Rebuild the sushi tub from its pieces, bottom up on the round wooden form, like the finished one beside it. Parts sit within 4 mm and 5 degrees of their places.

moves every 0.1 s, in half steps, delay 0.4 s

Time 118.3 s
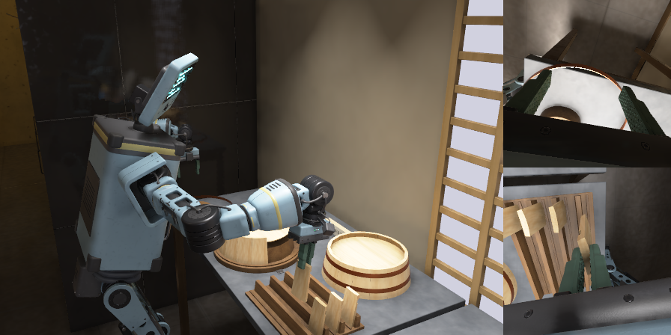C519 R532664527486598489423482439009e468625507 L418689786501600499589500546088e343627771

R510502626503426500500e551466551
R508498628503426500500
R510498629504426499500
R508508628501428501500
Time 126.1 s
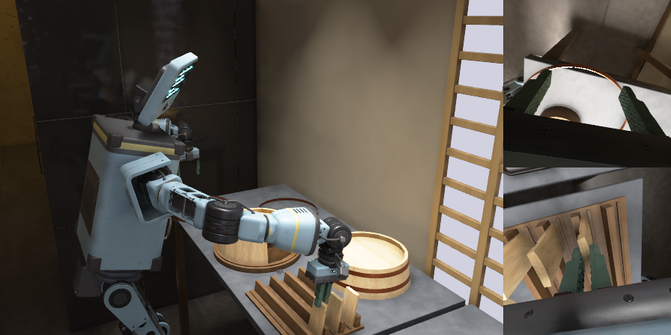C519 R544695523484598492412482455009e479625514 L418689786501600499589500546088e343627771

R500388506500496500500
R499388528500484500500
R497400555500468500500
R494434589500448500500
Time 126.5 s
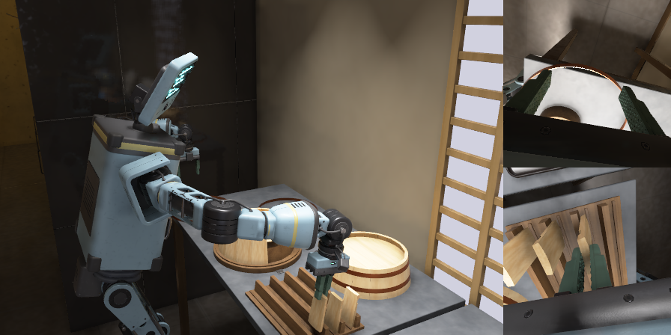C519 R544687523484598492412482455009e477625514 L418689786501600499589500546088e343627771

R493468614500432500500e524478519
R494490627501424499500e526478525
R494496630501422499500e533480532
R493502631503422500500e539482540
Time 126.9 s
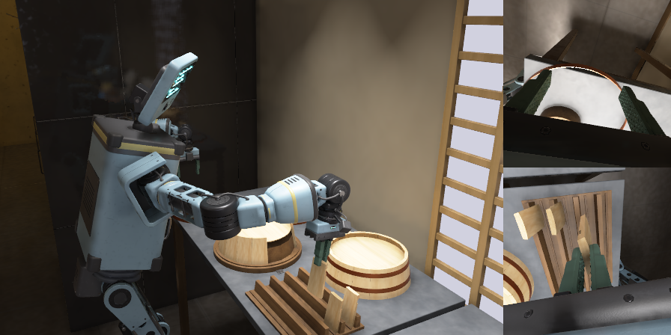C519 R543664531486599490421483441009e478621514 L418689786501600499589500546088e343627771

R493502631503424500500e541480546
R494500633504422502500e541478552
R494504633503422500500e544478560
R496500634503424500500e544476569
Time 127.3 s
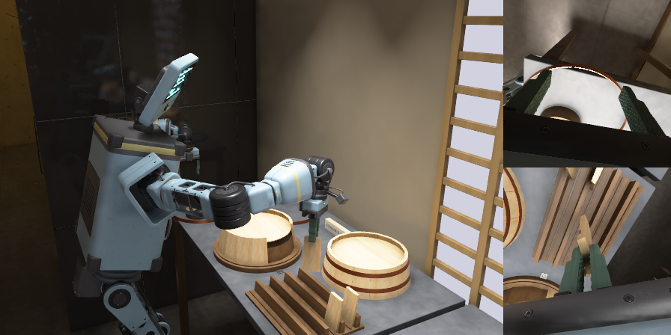C519 R542662559495598484465483408009e483617519 L418690786501600499589500546088e343627771

R493502631503424500500e544482575
R493500634504422502500e541488577
R493502631503422503500e538490583
R493504631501424501500e535490591
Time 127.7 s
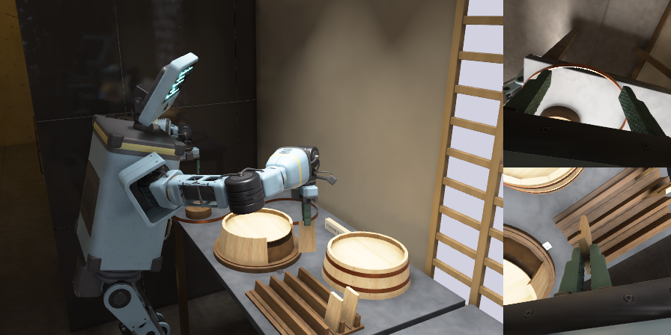C519 R540662587504599485522485404009e492612531 L418689786501600499589500546088e343627771

R493514626501428501500e529498588
R492544602501442501500e524514574
R496570573503458500500e517528553
R498590538503476500500e512538530
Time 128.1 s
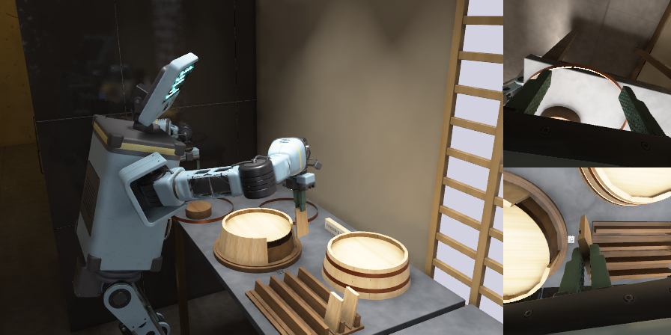C519 R539662616509599490571487431009e501609548 L418689786501600499589500546088e343627771

R500594511e508540512
R501580499
R500558497500500500500
R500530500
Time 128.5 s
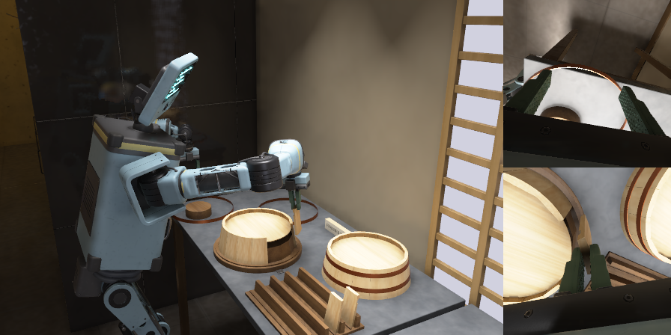C519 R537673636511599495592488464009e507611565 L418689787501600499589500546088e343627771

hold
hold
hold
R491502503
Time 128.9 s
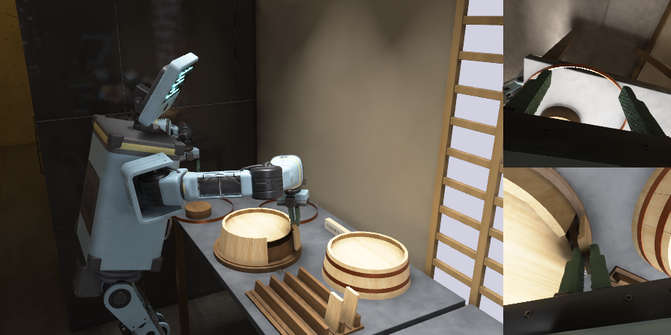C519 R537689636511599496593488466009e508619567 L418689786501600499589500546088e343627771

R486506505499500499500
R481508507
R483510508499500499500
R489512505
R494514503499500499500
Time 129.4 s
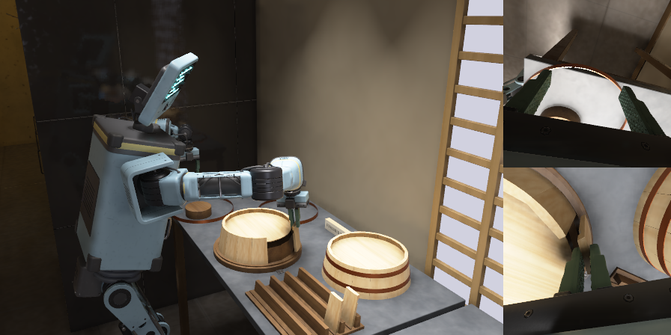C519 R537689637511599496593488465009e508619567 L418689786501600499589500546088e343627771

R496510501499500496500
R496506501499500493500
R496502501499500496500
R499502501499500499500
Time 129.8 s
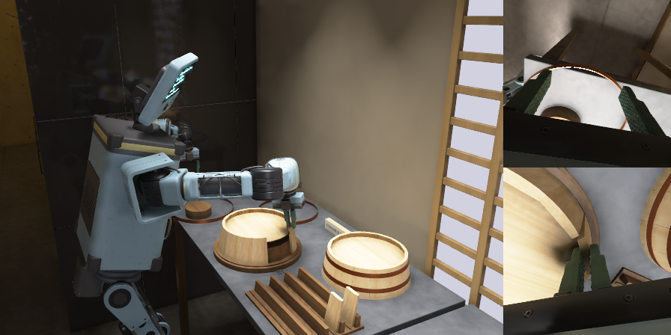C519 R533692638512599495593487466009e508620568 L418690786501600499589500546088e343627771

hold
hold
R500502500500500500511
hold
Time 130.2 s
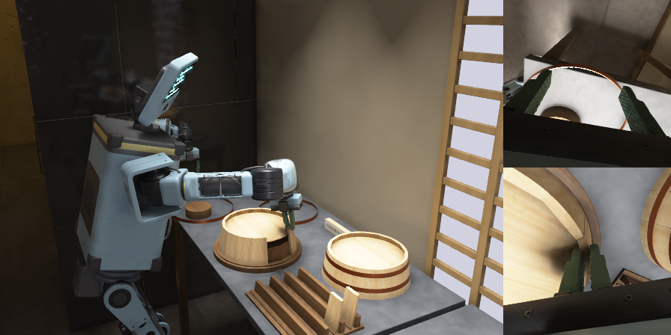C519 R533693638516599494592483466009e508620568 L418689786501600499589500546088e343627771

hold
hold
R500494500
R496472501
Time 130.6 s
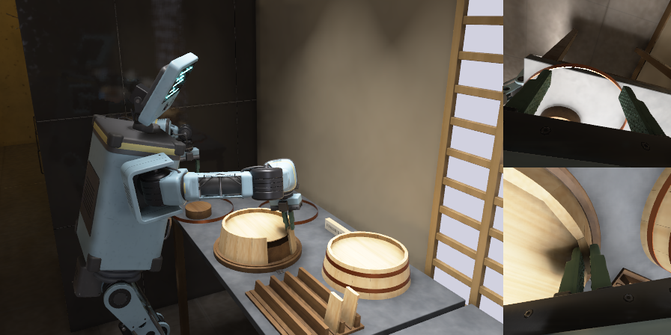C519 R533693638516598493592482466012e509620569 L418690786501600499589500546088e343627771

R493450496500498500500
R501448463501492504500e490472457
R512462425501484507500e482482423
R524482397503478509500e474498403
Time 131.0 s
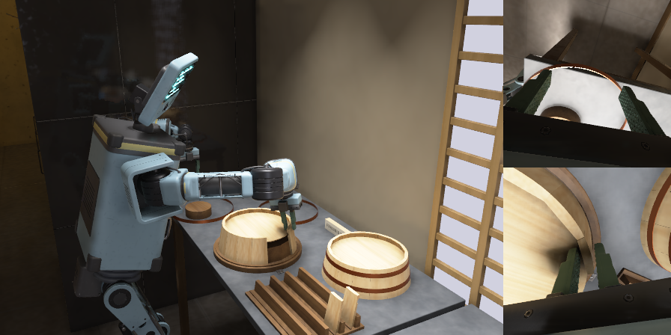C519 R532692638516598493592483466020e509620569 L418690786501600499589500546088e343627771

R528502382503474511503e467512396
R531508376503474511500e461514402
R530510378501472513500e458516410
R530504378500472511500e459514426
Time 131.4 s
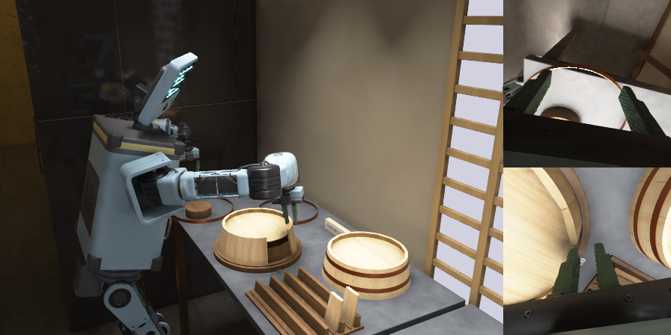C519 R533683628514599495595486474020e506616560 L418690787501600499589500546088e343627771

R530508375500472511500e460514435
R531506376500472511500e463510447
R530508375498474513504e468510458
R530508375497474511500
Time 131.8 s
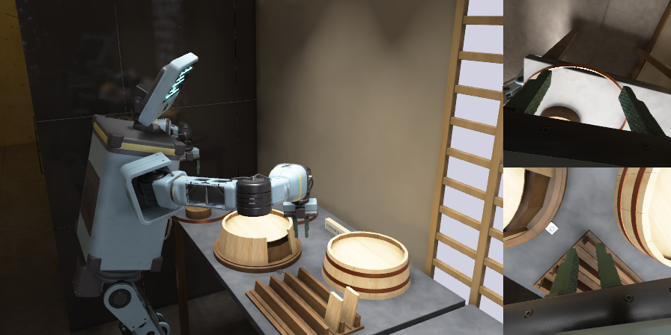C519 R540684602505600499600495493023e499618539 L418690786501600499589500546088e343627771

R530508375497472511500
R531508376497472511500
R531506376497472511500
R530508378496472510500
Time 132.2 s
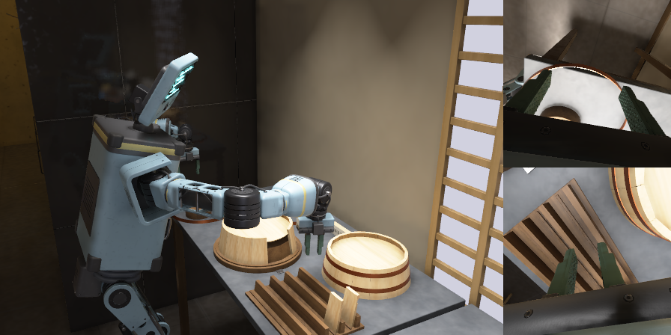C519 R547685575496600500599504513027e491621527 L418689786501600499589500546088e343627771

R527506386496474510503e511498512
R522504413496480507500
R518502441496486504500
R509502469
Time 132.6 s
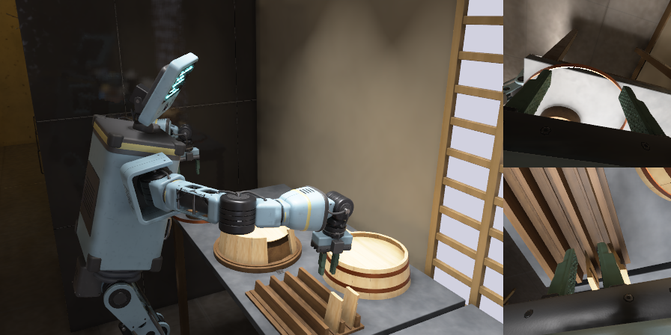C519 R553687548488599497594513532027e488623523 L418689786501600499589500546088e343627771

hold
R500500500
hold
hold
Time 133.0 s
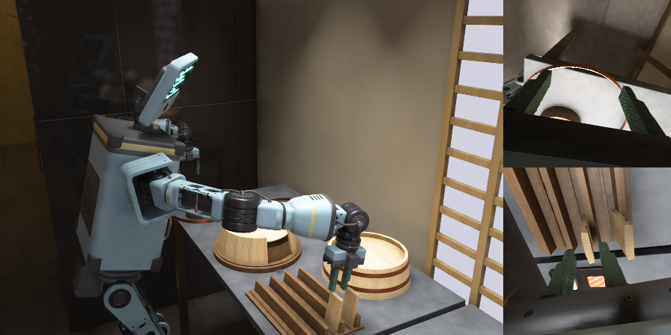C519 R557688531484598493588518544030e490624526 L418689786501600499589500546088e343627771

hold
R499516499
R496530498
R494536497
R496532498500500500469
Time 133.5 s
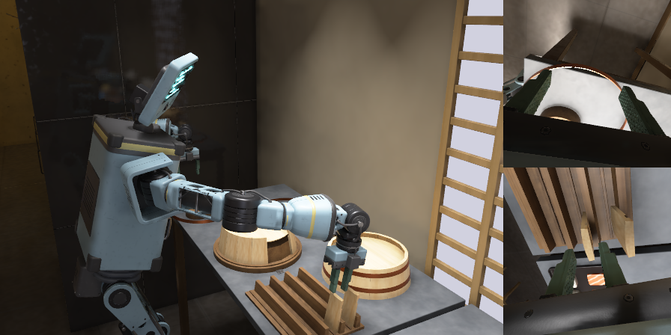C519 R557688530484598492588518544030e490624526 L418689786501600499589500546088e343627771

R496520498
R500506500
hold
hold
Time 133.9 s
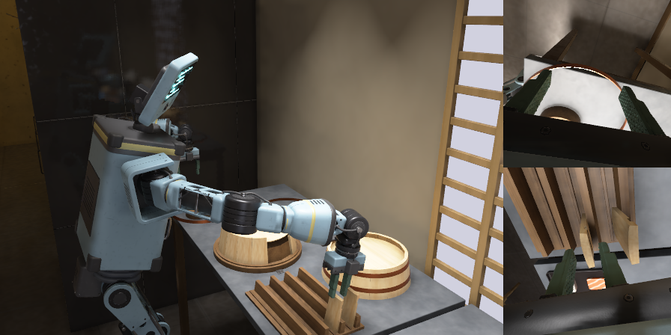C519 R557693530484598492588518544030e490625526 L418690786501600499589500546088e343627771

hold
R500494500
R500470500
R500440500
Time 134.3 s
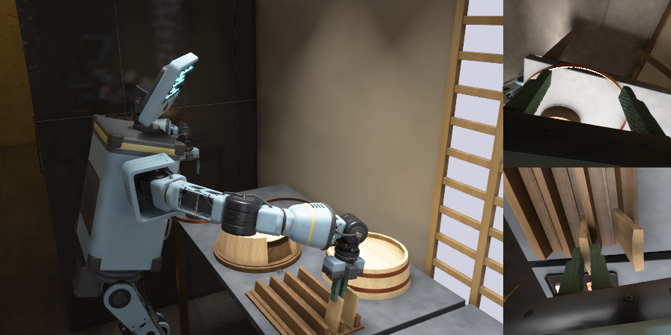C519 R556696530484598492588518544009e490626526 L418689786501600499589500546088e343627771

R501408501500498500500
R498388507500496500500e493464496
R492386527500484500500
R483400552500470500500
R475434584500450500500
